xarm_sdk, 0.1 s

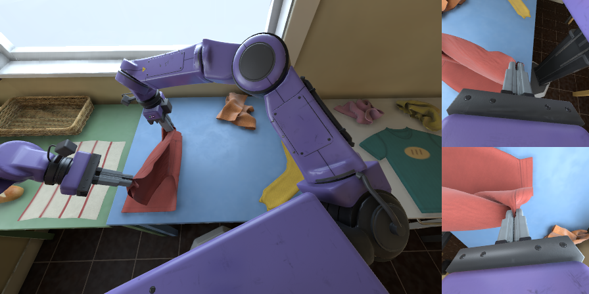R 551 -12 959, -6 -15 -99, 93 -36 0, 6. L 368 140 1006, -29 -75 -59, -94 35 0, 4. Base. Head -24 57. Camera 114 -28 1433, 49 -22 -84, -41 -91 0
right.set_servo_cartesian([551.2, -11.7, 959.4, 179.8, 9.3, 69.0])
right.set_gripper_position(55)
left.set_servo_cartesian([368.1, 139.6, 1006.3, -180.0, -53.7, -110.8])
left.set_gripper_position(32)
base.move(0.0, 0.0, 0.0)
head.move(-24.0, 57.4)

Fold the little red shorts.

right.set_servo_cartesian([542.8, -30.4, 978.0, 179.6, 15.4, 68.9])
right.set_gripper_position(64)
left.set_servo_cartesian([358.9, 116.4, 1031.7, -179.9, -61.7, -110.8])
left.set_gripper_position(0)
base.move(0.2, 0.0, 0.0)
